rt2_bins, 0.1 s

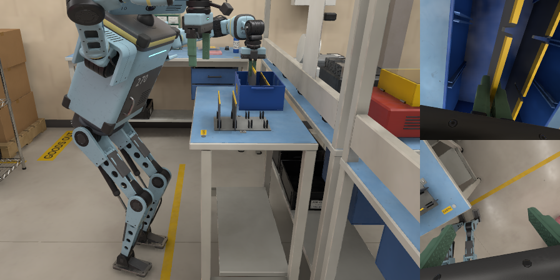R 484 -399 1177, 1 0 -100, 0 -100 0, 110. L 521 278 995, 0 0 -100, 96 29 0, 3. Base. Camera 793 -1332 1348, -26 88 -40, 96 29 1

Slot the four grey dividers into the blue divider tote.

0 128 128 128 128 128 128 0 128 128 119 128 128 128 253 128 128 128
